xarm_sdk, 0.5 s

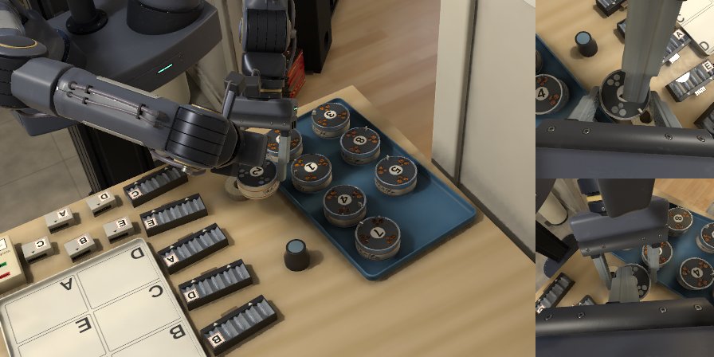R 580 -2 933, -41 54 -74, 83 56 -4, 0. L 580 8 879, 37 -45 -81, -77 -63 0, 69. Camera 1355 -429 1749, -61 36 -71, 59 80 -11
right.set_servo_cartesian([579.7, -2.0, 933.3, -176.7, -42.5, 122.0])
right.set_gripper_position(0)
left.set_servo_cartesian([580.4, 7.9, 879.2, -179.8, -35.7, -50.9])
left.set_gripper_position(533)

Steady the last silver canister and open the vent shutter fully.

right.set_servo_cartesian([561.4, 18.8, 902.7, -175.9, -43.0, 122.1])
right.set_gripper_position(7)
left.set_servo_cartesian([580.4, 8.3, 879.5, -179.8, -35.8, -50.9])
left.set_gripper_position(470)
